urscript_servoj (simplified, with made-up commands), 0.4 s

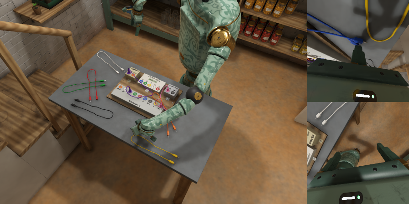R joints 93 76 -92 133 -134 97 -151, 387 -312 198, 21 -1 -98, -1 -100 1, 110. L joints 55 35 -34 40 112 -94 118, 578 358 32, 15 -55 -82, 97 26 1, 0. Torso joints 363. Base. Camera 706 1003 1195, -19 -55 -81, -94 33 0
right: servoj([1.6238, 1.3203, -1.5999, 2.3172, -2.3339, 1.6980, -2.6351])
right: rq_move(0)
left: servoj([0.9530, 0.6144, -0.5994, 0.6940, 1.9494, -1.6483, 2.0663])
left: rq_move(255)
set_torso([0.363])
set_base([0.000, 0.000, 0.0000])

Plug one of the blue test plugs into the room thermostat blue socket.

right: servoj([1.6242, 1.3185, -1.5998, 2.3162, -2.3337, 1.6990, -2.6349])
left: servoj([0.9769, 0.5866, -0.5937, 0.5851, 1.9369, -1.6423, 1.9812])
set_base([0.000, 0.000, -0.0004])
